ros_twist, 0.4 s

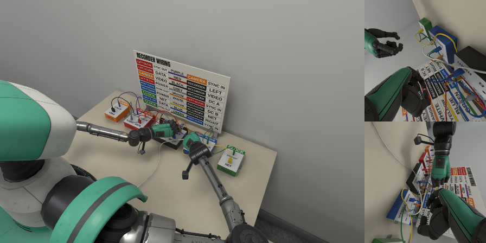R 524 -174 161, 66 -14 -74, 22 98 1, 15, tips 17 26 106, 17 68 108, 7 43 74, -10 40 66, -21 39 59. L 595 2 162, 98 15 -16, -15 99 0, 0, tips 18 -37 106, 19 -57 108, 6 -44 74, -10 -40 66, -22 -39 59. Base. Camera -26 -421 917, 61 36 -70, 50 -87 -1

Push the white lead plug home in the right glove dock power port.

right_twist: {linear: {x: 0.086, y: 0.008, z: -0.148}, angular: {x: -0.08, y: -0.68, z: 0.46}}
right_gripper: {position: 0.015}
right_thumb: {thumb_x: 0.000, thumb_y: 0.000, thumb_z: 0.000}
right_index: {index_x: 0.000, index_y: 0.000, index_z: 0.000}
right_middle: {middle_x: 0.000, middle_y: 0.000, middle_z: 0.000}
right_ring: {ring_x: 0.000, ring_y: 0.000, ring_z: 0.000}
right_little: {little_x: 0.000, little_y: 0.000, little_z: 0.000}
left_twist: {linear: {x: 0.002, y: -0.042, z: -0.026}, angular: {x: 0.02, y: -0.18, z: 0.00}}
left_gripper: {position: 0.000}
left_thumb: {thumb_x: 0.000, thumb_y: 0.000, thumb_z: 0.000}
left_index: {index_x: 0.000, index_y: 0.000, index_z: 0.000}
left_middle: {middle_x: 0.000, middle_y: 0.000, middle_z: 0.000}
left_ring: {ring_x: 0.000, ring_y: 0.000, ring_z: 0.000}
left_little: {little_x: 0.000, little_y: 0.000, little_z: 0.000}
cmd_vel: {linear: {x: 0.000, y: 0.000}, angular: {z: 0.000}}
